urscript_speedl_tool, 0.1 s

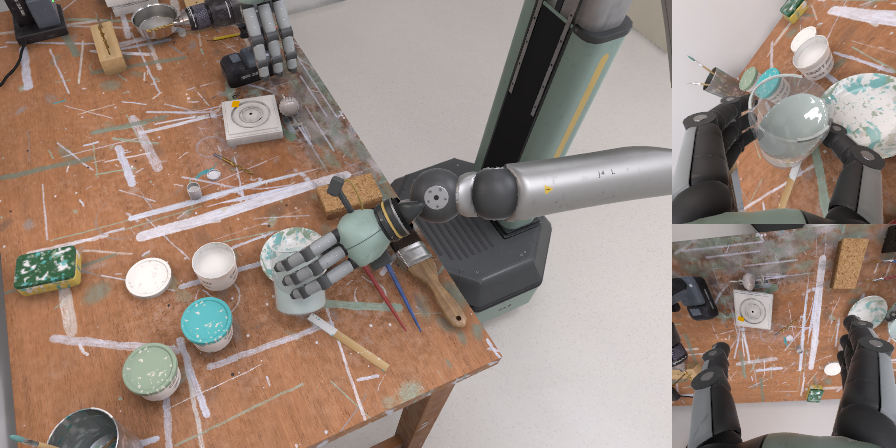R -122 526 744, 0 100 0, 40 0 -91, 126, tips 0 -75 145, 23 74 147, 0 74 147, -23 74 147. L -58 694 412, -85 47 -23, 16 65 74, 71, tips 0 49 145, 23 -38 147, 0 -39 146, -23 -39 147. Camera 788, 0 81 58, 100 0 0

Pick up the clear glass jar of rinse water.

speedl(in_tool([0.000, 0.000, 0.000, 0.00, 0.00, 0.00]), a=5) # right
rq_move(0) # right
set_thumb([0.000, 0.000, 0.000]) # right
set_index([0.000, 0.000, 0.000]) # right
set_middle([0.000, 0.000, 0.000]) # right
set_ring([0.000, 0.000, 0.000]) # right
speedl(in_tool([-0.007, 0.028, 0.012, 0.24, -0.20, 0.52]), a=5) # left
rq_move(141) # left
set_thumb([0.000, 0.000, 0.000]) # left
set_index([0.000, 0.000, 0.000]) # left
set_middle([0.000, 0.000, 0.000]) # left
set_ring([0.000, 0.000, 0.000]) # left
